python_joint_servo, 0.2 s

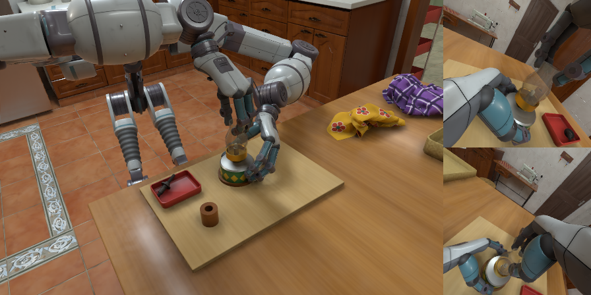R joints 143 20 -94 114 -111 82 -94, 662 141 993, 1 0 -100, 98 18 1, 28, tips 22 32 153, 34 83 155, 9 78 154. L joints 55 67 -32 131 46 -30 94, 658 150 866, 17 -87 -47, -98 -19 -1, 86, tips 22 -6 153, 30 -112 155, 6 -112 155. Torso joints 293. Base. Camera 1278 -120 1388, -77 28 -57, 38 92 -7
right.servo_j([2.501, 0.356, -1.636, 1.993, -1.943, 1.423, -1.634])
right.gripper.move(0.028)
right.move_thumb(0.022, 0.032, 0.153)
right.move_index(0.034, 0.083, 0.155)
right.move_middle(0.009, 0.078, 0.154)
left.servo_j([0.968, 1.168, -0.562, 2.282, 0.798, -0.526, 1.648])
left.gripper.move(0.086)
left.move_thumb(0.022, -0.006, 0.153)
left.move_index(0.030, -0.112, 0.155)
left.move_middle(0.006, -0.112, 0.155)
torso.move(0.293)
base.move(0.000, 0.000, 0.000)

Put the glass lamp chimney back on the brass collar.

right.servo_j([2.502, 0.356, -1.635, 1.993, -1.942, 1.424, -1.634])
right.gripper.move(0.030)
right.move_thumb(0.022, 0.030, 0.153)
right.move_index(0.034, 0.084, 0.155)
right.move_middle(0.009, 0.080, 0.154)
left.servo_j([0.969, 1.168, -0.561, 2.282, 0.799, -0.526, 1.648])
left.gripper.move(0.087)
left.move_thumb(0.022, -0.004, 0.153)
left.move_index(0.030, -0.113, 0.155)
left.move_middle(0.006, -0.113, 0.155)
